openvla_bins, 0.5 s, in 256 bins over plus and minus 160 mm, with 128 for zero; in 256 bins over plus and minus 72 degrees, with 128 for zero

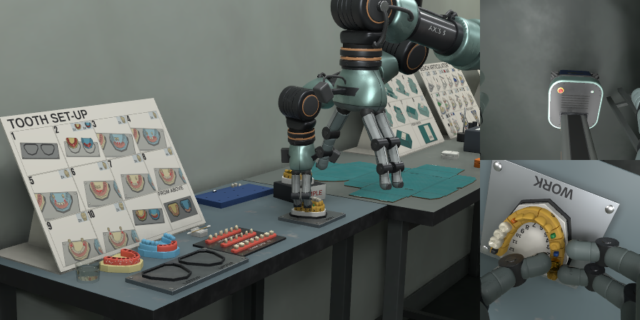R 145 100 1787, 7 95 31, -21 32 -92, 8, tips 0 -16 131, 12 13 130, -12 5 130. L 169 13 1172, -2 98 19, -56 -17 81, 126, tips 0 75 145, 12 -74 147, -12 -74 147. Base. Camera 1293, 2 -98 -19

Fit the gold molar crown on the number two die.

128 128 129 128 128 128 20 128 125 129 128 127 128 128 132 130 128 128 128 128 128 128 255 128 128 128 128 128 128 128 128 128 128 128 128
